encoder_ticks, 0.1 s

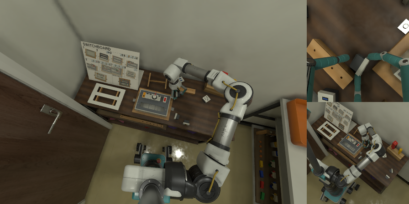R joints 118 24 -126 84 -79 80 142, 602 -152 21, 0 -30 -96, -2 95 -30, 48, tips 0 -28 200, 28 16 200, -27 15 200. Torso joints 236. Base. Camera 164 -1 953, 36 4 -93, 9 -100 0
3388,2318,619,2999,1148,2954,3661,48,0,-28,200,28,16,200,-27,15,200,236,0,0,2048

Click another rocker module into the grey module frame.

3388,2318,619,2999,1148,2954,3661,38,0,-23,198,20,12,198,-19,11,198,236,0,0,2048
